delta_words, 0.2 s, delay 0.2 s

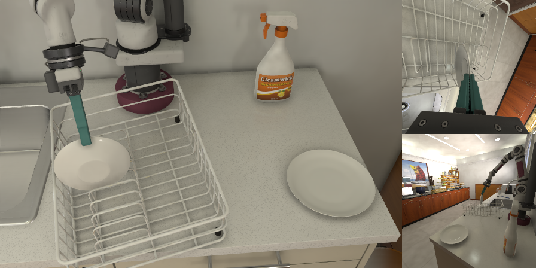R -226 513 523, 12 90 -41, 26 -43 -87, 1. Camera 1634, -1 69 72, 100 1 0

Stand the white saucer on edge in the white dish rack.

R right 1 down 34 away 2 tipaway 0 close 1
